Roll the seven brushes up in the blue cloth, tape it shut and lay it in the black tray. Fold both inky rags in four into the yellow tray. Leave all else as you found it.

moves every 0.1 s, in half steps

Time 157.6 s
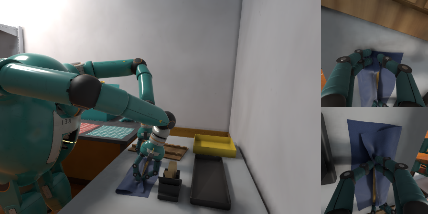C509 R488595432466594502406466506000t500491645i512508647m488508647e451514390 L488598482500600500599500484010t500514645i512485646m488488646e471492539

Rt500505500i500494500m500494500 Lt500495500i500504500m500505500
Rt500505500i500494500m500494500 Lt500495500i500504500m500505500
Rt500505500i500494499m500494499 Lt500495500i500504500m500505500
Rt500502499i500497499m500497499 Lt500495500i500505500m500505500
Rt500511495i500490496m500491496 Lt500495500i500505500m500505500
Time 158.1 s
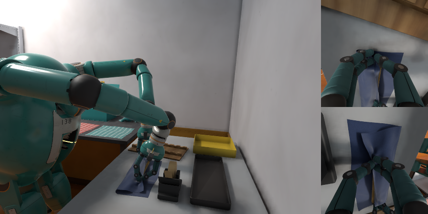C509 R488595432466594502406466506000t500493647i512505648m488504648e451514390 L488598482500600500599500484000t500507646i512491646m488494647e471492539

Rt500519490i500484492m500484492 Lt500495500i500505500m500506500
Rt500524487i500480490m500481490 Lt500494500i500505500m500506499
Ri500481490 Li500505500
Rt500522487 Lt500498499i500505500m500504498
Lt500492496i500504498m500510496
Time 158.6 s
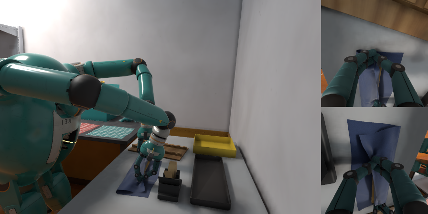C509 R488595432466594502406466506000t500495646i512502647m488503647e451514390 L488598482500600500599500484000t500506647i512497647m488493649e471492539

Lt500483492i500510495m500516493
Lt500476486i500515491m500522489
Lt500476486i500515492m500523489
hold
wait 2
R498496500500502498500 L500496500
